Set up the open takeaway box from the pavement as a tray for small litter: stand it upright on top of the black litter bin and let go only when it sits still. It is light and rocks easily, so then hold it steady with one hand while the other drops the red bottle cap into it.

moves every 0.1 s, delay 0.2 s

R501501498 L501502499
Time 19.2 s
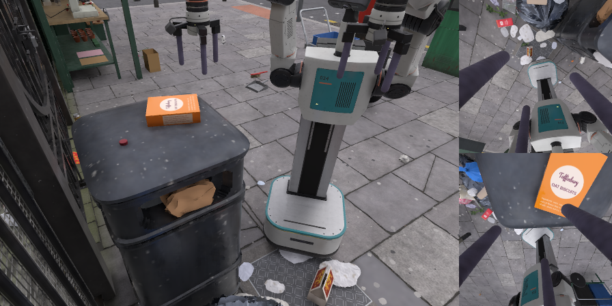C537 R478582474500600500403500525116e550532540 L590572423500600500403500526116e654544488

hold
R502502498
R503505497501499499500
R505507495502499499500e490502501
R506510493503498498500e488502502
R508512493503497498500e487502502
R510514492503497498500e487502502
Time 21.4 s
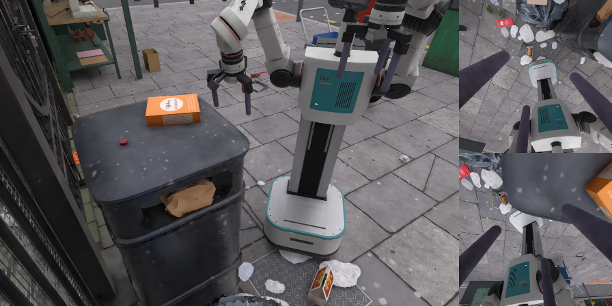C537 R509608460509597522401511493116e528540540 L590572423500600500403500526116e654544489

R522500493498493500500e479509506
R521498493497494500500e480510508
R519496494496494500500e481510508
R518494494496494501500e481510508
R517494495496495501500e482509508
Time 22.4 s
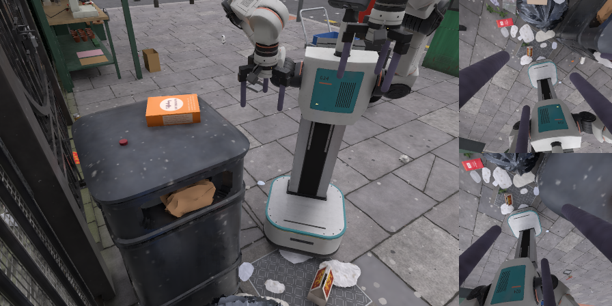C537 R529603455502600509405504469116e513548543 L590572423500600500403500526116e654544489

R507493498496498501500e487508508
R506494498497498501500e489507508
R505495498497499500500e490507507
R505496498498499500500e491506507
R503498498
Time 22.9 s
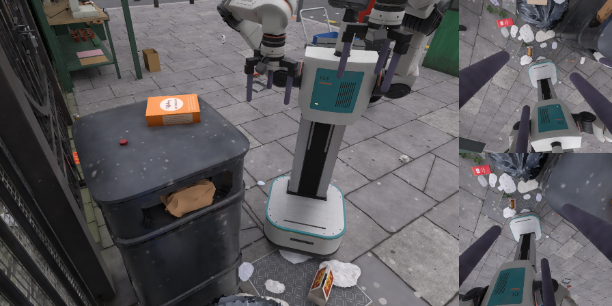C537 R533598454500600501407501464116e508550544 L590572423500600500403500526116e654544489

R502499498499500500500
hold
R500501498500500500500
hold
R501501498
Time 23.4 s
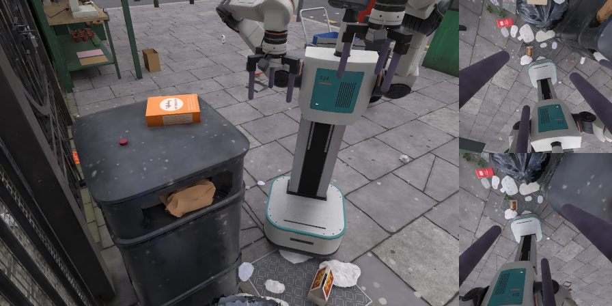C537 R534598454500600499407500464116e508551545 L590572423500600500403500526116e654544489

hold
hold
R502501498
R502501497
hold
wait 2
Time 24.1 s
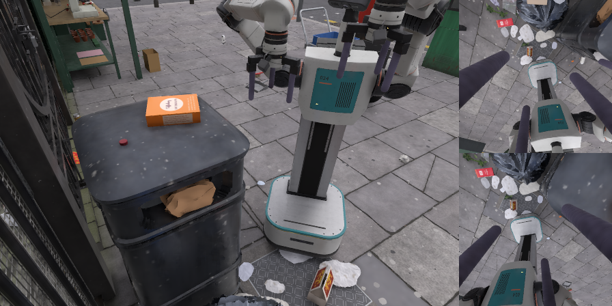C537 R534598454500600500407500464116e508551544 L590572423500600500403500526116e654544489

R513505494500498500500 L513510498500501500500
R527510488500496500500 L526519498500503500500
R538513484500496501500e506500485 L537524498500504501500
R543514482500495500500e507501482 L541527498500504501500
R545515481500494500500e510500480 L542529498501505500500
R546516481500494500500e513500478 L543531499501506499500
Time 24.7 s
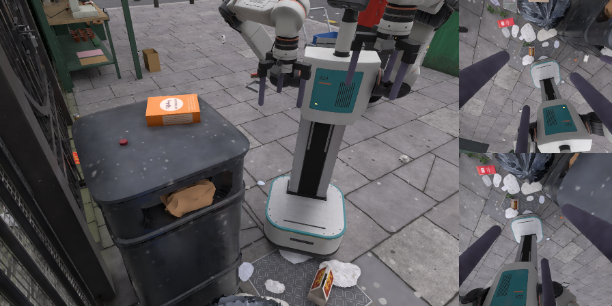C537 R544601450500600500408500460116e511550539 L599578423500600500404500529116e665539493

R547517480500494499500e515501477 L544532499500505500500
R549518480500494499500e517502476 L545532498500505500500
R549518480500493500500e519503476 L545532498500505500500
R548519480499493500500e520504476 L545533499500505500500
R547521481499493499500e519506477 L544534500500506500500
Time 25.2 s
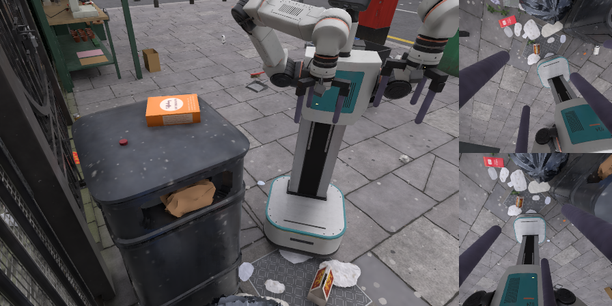C537 R573611439500600501415500448116e527549519 L626597423500600500408500540116e693536497

R546523483499493499500e519508476 L541536500500506500500
R545528484500493500500e518510476 L539538501500505499500
R543532485500492500500 L538540502501506499500e533511500
R540535487499492499500 L536542503501506500500e534514499
R537538490499492499500 L534543503500506500500e532515501
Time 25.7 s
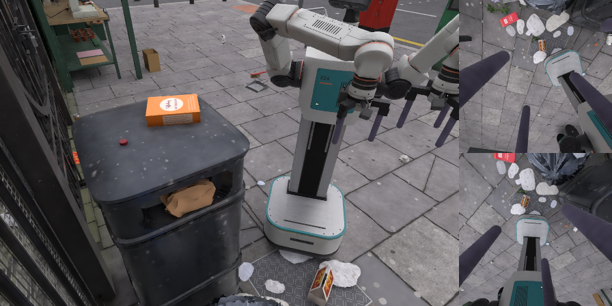C537 R596622431499600500422500438116e539553507 L647615424500600499413500548116e710540498

R533542493500491500500 L531544505500506500500
R530546495500491500500 L529546506500506501500
R526548498499492499500 L526548506500506501500e527518498
R522550500499492499500 L524549507500506500500e524520496
R517552503500491500500 L520550509500506500500e521520496
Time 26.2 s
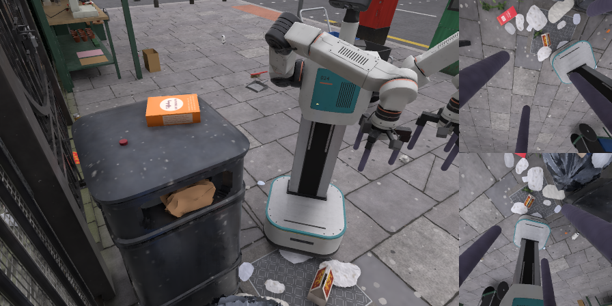C537 R616644427499600501433500426116e551562494 L665639427498600500419499559116e730550497

R513553505500491500500 L517552509500506501500e519520495
R510553507500492499500 L515552510500506501500e517520493
R507553508499493499500e495521488 L513552511500506501500e514520492
R505554510499493500500e496522489 L510553511500506501500e511520490
R504554510500492500500 L507553512499506501500e508520488
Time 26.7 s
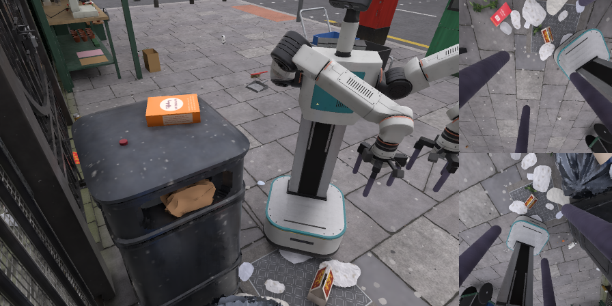C537 R625672430500600500446500416116e554574485 L676666433497600500427498568116e743563494

R503553510500492500500 L505553513499506501500e505520486
R503553510500493500500 L503553512500506501500e503521483
R503554511500493500500 L502554513500506501500e500522480
R503554511500492500500 L501553513500505501500e499522480
R503552510500492499500 L501552513500505502500
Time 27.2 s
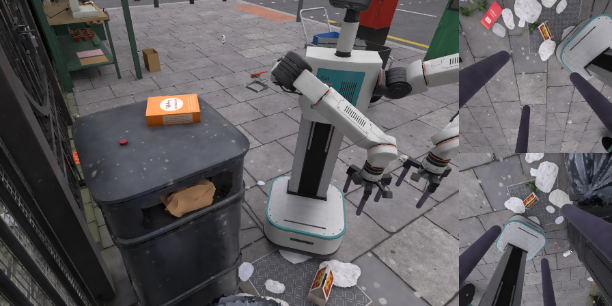C537 R627705437500600500460500408116e557592476 L679699441495600501437496577116e748579483

R503551510500493499500 L501551512499506502500e491517478
R503549510500493500500 L501549512499505501500e489518477
R502548509499494500500 L501547512500505501500e492524479
R503547509499494500500 L501546511500505502500e494528482
R503545509500494500500 L501545511499505502500e495529484
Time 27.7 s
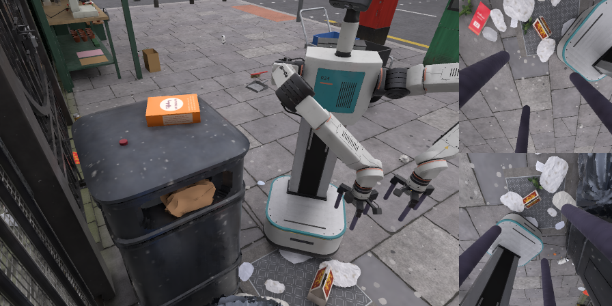C537 R628731443500600500473500404116e560606473 L679724448493600501444495583116e745589473

R503544509500494500500 L502544510499505501500e496530486
R502543508500494500500 L501543510500505501500e495531487
R503543508500494500500 L501543510500504501500
R503540508499494500500 L501543510499504502500
R502537508499494500500e504525503 L502544511499505502500
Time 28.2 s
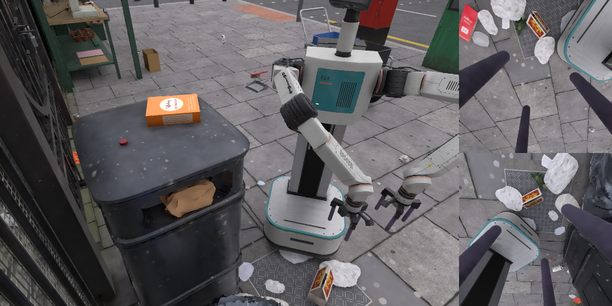C537 R630758449500600500486500401116e567627472 L680752456491600502454494588116e740610462

R502535507500495500500 L502544511500505501500
R501533505500496500500 L501545511500504501500
R502528504500496500500e500523505 L501546511500505502500
R501518503e497517503 L502547511500505502500
Re496505501 L502548512499505501500
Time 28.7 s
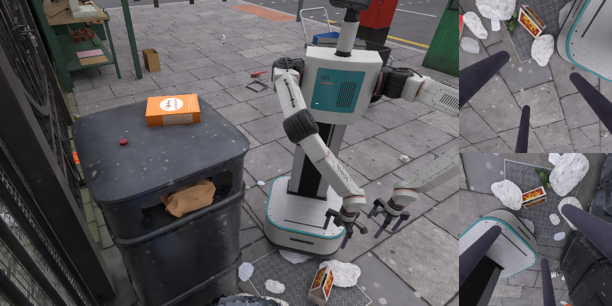C537 R630776453500600500495500400116e570639473 L680774462490599502461494592116e736626458

L501546512499505501500
R501501499 L501544511500505502500
L501539509500504502500
L501534508499503501500
L501522505499502500500
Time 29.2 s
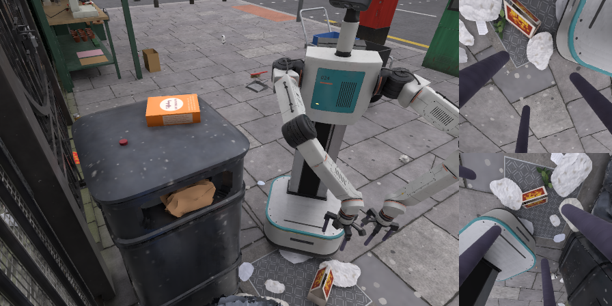C537 R631780454500600500497500400116e569644475 L680799468487599504471493595116e729648458

L501509502500501500500
hold
hold
hold
hold
R500502499 L500502498
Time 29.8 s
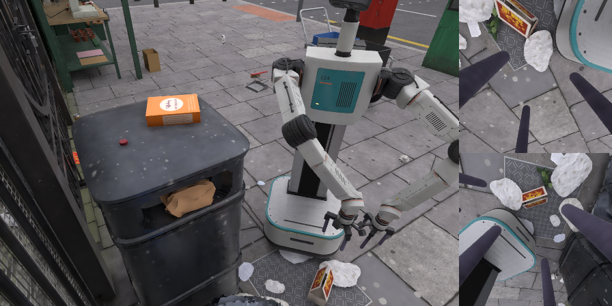C537 R631780454500600500497500400116e570644475 L680809471487599504474493596116e727656461

hold
R500502500 L501502499
hold
hold
hold
R500503499 L500503499
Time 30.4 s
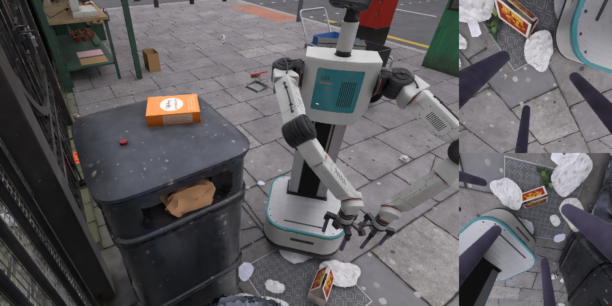C537 R630780454500600500497500400116e569644475 L680809471487599503474493596116e727657460

R500506499e498502499 L500507499e501505500
R501511499e498507499 L500511499e502509500
R501515499e498511499 L501515499e503513501
R500519498e498515499 L501519499e502517501
R500523499e498519500 L500523500e501521501
R501526500e499521500 L500526500e499523501
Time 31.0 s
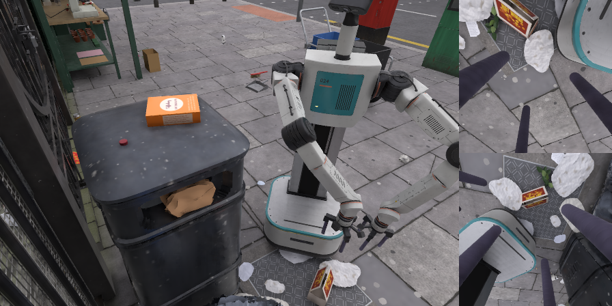C537 R631784454500600500497500400116e570648475 L680813471487599503474493596116e727661460

R501525499e499520500 L500525499e500522501
R500524499e499520500 L500524500e501521501
R500522499e498518499 L501522500e501520501
R500522499e498517499 L501521500e502519501
R500522499e499518499 L500522499e502520501
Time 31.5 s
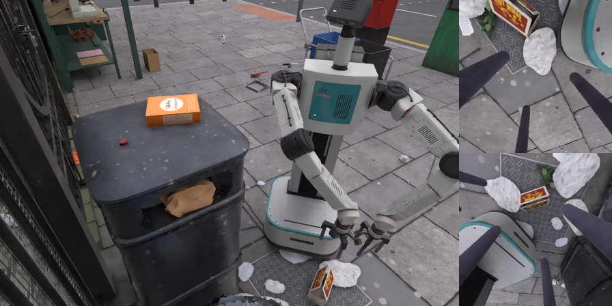C537 R630797454500600500497500400116e570661475 L680826471487599504474493596116e726673461

R501521499e498517499 L500521499e502519500
R501521500e498518499 L500521500e502519500
R500522499e498518499 L500522500e502520501
R500523499e498519500 L500523500e501521501
R501522499e498518499 L501522499e501519501
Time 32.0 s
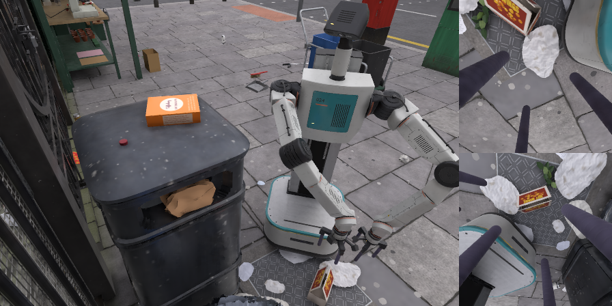C537 R631809454500600500497500400116e570673475 L680838471487599503474493596116e726685461

R501520500e498516499 L501520499e502518500
R500521499e498517499 L500521499e502519500
R500522499e498518499 L500522500e502520501
R500522499e498518499 L500522500e501520501
R500521500e498518499 L500522500e501519501
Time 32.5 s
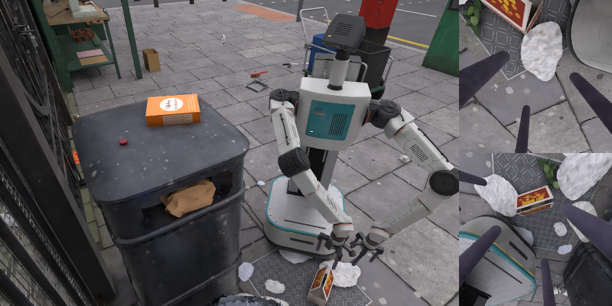C537 R630820454500600500497500400116e570684475 L680849471487599503474493596116e726696461

R500521500e498518499 L500521500e501519500
R501522499e499518499 L500521499e502519500
R501523499e499519499 L500523499e502521501
R500523499e498519499 L500523500e502521501
R500523500e498519499 L501523500e501521501
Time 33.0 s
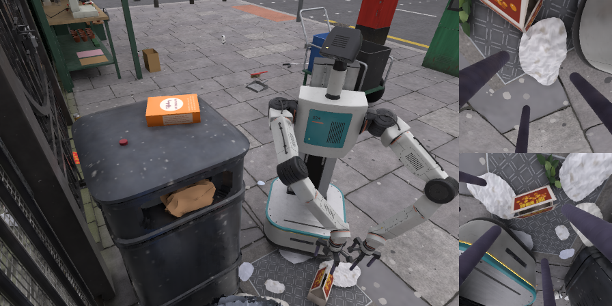C537 R630832454500600500497500400116e570696475 L680861471487599503474493596116e726708460

R500522500e498518499 L501522500e501519500
R500518500e497516499 L500519500e503517500
R500514499e496512498 L500514499e504513500
R501510499e498507499 L500509499e503508500
L500505499
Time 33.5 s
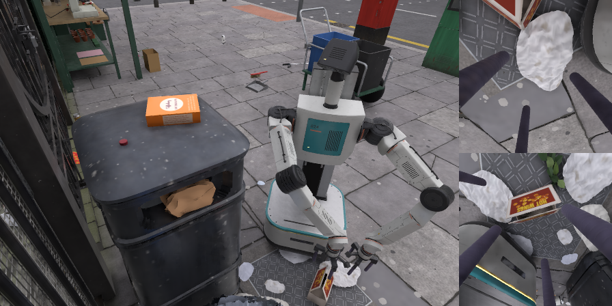C537 R630843454500600500497500400116e570707475 L680872471487599504474493596116e726719461

hold
R500502499
hold
L500502500
R500503500 L500503500
R501514500 L497516502499500498500
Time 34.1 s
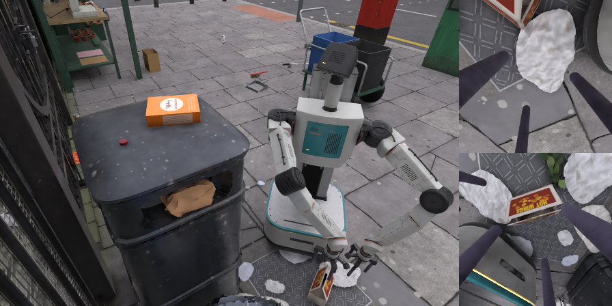C537 R631845454500600500497500400116e569709475 L680874471487599504474493596116e727722460

R502528500 L493532503499500495500
R502536500 L491540506499500493500
R502537500e507532512 L490540505498500493500
R501535500 L492537505498500494500
R500533500 L494534503499500496500
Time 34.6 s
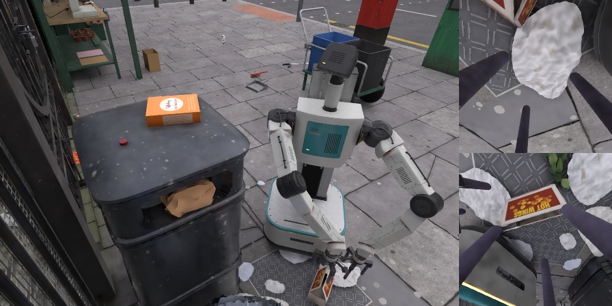C537 R631855454500600500497500400116e573718477 L678885472493600502474496596116e718732461

R501528499 L497529501499500498500
R501525499 L499524500
R501521499 L500519500
R500517500 L500515500
R500511499 L500509500
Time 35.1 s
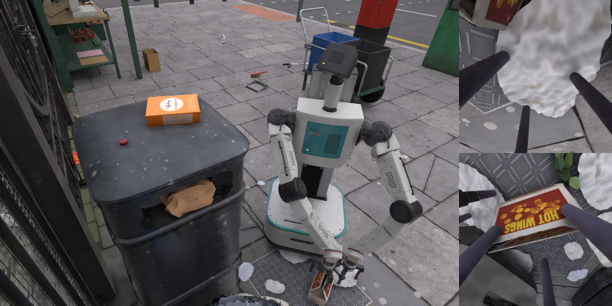C537 R631872454500600500497500400116e578734485 L675902473500600500474500597116e705746466

hold
hold
hold
hold
hold
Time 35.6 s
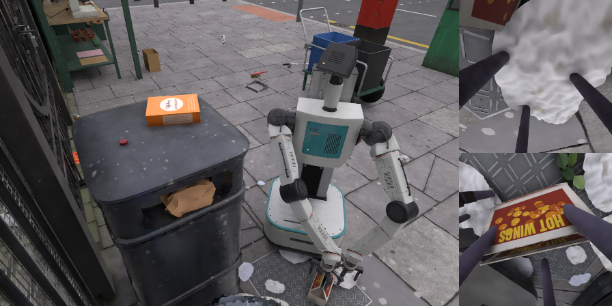C537 R631876454500600500497500400116e580738489 L675905473499600499474500596116e703748468

hold
R500502500500500500460
R501502500500500500460
R501501500500500500460
R500501500500500500465
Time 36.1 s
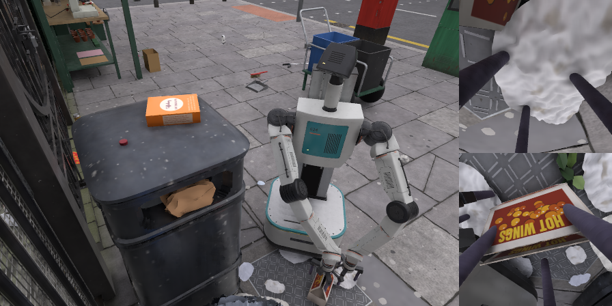C537 R631876454500600500497500400116e580738489 L675905473499600499474501597116e704749468

hold
hold
hold
hold
hold
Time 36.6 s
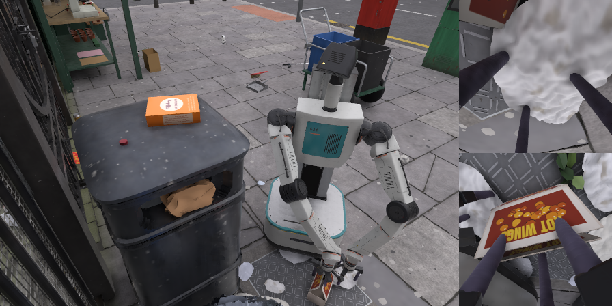C537 R631876454500600499497499400076e579738488 L675905473499600499474501597116e704749468

hold
hold
R501502499
hold
L500505501501500499490
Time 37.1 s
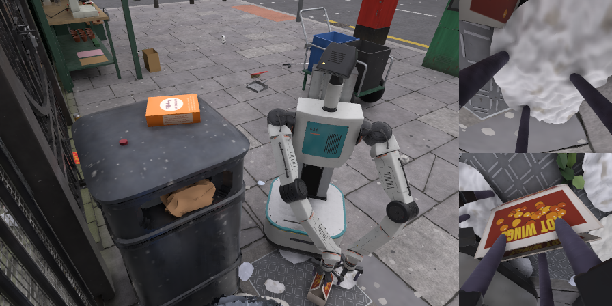C537 R631876454500600500497500400076e579738488 L675905473499600499474501597116e704749468

L500505501501500499490
L500505501501500499490
L501505501501500499490
R500502500 L501505501501500499490
L501505501501500498490
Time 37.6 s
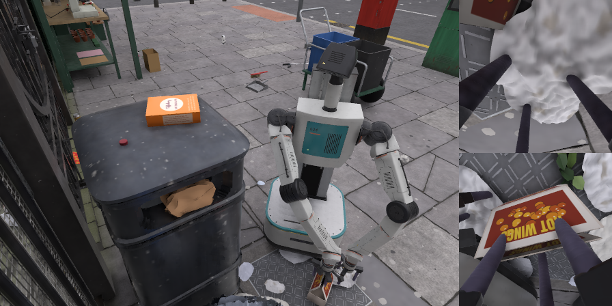C537 R631876454500600499497499400076e580738488 L675905473499600499474501597104e704749468

L500505501501500498490
L500505501501500499490
L501505501501500499490
L501505501501500499490
L500505500501500499490
